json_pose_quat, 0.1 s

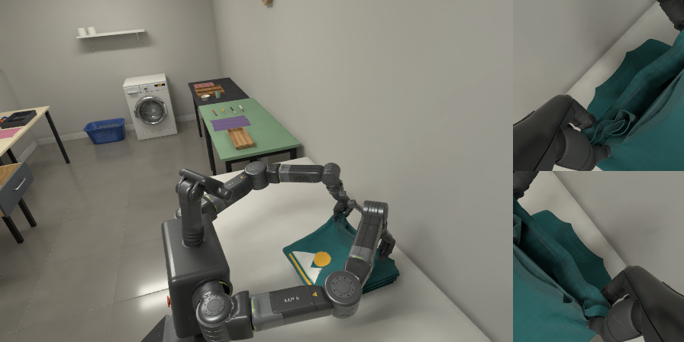R 632 -101 975, -31 -6 -95, 93 21 -31, 4, tips 15 34 125, 22 52 126, 4 52 127, -13 48 122, -28 49 109. L 631 111 978, -31 6 -95, -93 19 31, 3, tips 15 -34 125, 22 -51 126, 5 -52 126, -13 -48 121, -28 -49 109. Base. Camera 18 -742 1817, 26 83 -50, 94 -34 -7
{"right": {"position": [0.632, -0.101, 0.975], "rotation": [0.101, -0.618, -0.770, 0.123], "gripper": 0.004, "thumb": [0.015, 0.034, 0.125], "index": [0.022, 0.052, 0.126], "middle": [0.004, 0.052, 0.127], "ring": [-0.013, 0.048, 0.122], "little": [-0.028, 0.049, 0.109]}, "left": {"position": [0.631, 0.111, 0.978], "rotation": [0.102, 0.625, -0.765, -0.122], "gripper": 0.003, "thumb": [0.015, -0.034, 0.125], "index": [0.022, -0.051, 0.126], "middle": [0.005, -0.052, 0.126], "ring": [-0.013, -0.048, 0.121], "little": [-0.028, -0.049, 0.109]}, "base": [0.000, 0.000, 0.000]}

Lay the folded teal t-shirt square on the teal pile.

{"right": {"position": [0.646, -0.101, 0.963], "rotation": [0.100, -0.618, -0.770, 0.122], "gripper": 0.000, "thumb": [0.019, 0.068, 0.109], "index": [0.019, 0.032, 0.117], "middle": [0.005, 0.040, 0.120], "ring": [-0.013, 0.047, 0.122]}, "left": {"position": [0.645, 0.110, 0.965], "rotation": [0.100, 0.624, -0.765, -0.121], "gripper": 0.000, "thumb": [0.019, -0.069, 0.109], "index": [0.018, -0.031, 0.116], "middle": [0.005, -0.042, 0.121], "ring": [-0.013, -0.048, 0.122]}}
